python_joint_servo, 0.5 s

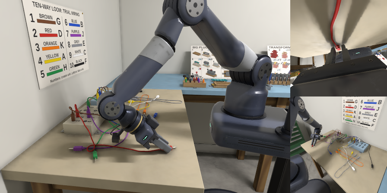R joints -44 63 71 8 93 8, 307 283 17, -62 -39 -68, 54 -84 0, 21. Torso joints 534. Base. Camera 193 771 349, 33 -89 -32, -94 -35 -1
arm.servo_j([-0.767, 1.093, 1.239, 0.144, 1.617, 0.146])
arm.gripper.move(0.021)
torso.move(0.534)
base.move(0.000, 0.000, 0.000)

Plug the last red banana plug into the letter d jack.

arm.servo_j([-0.766, 1.084, 1.244, 0.143, 1.617, 0.146])
arm.gripper.move(0.000)
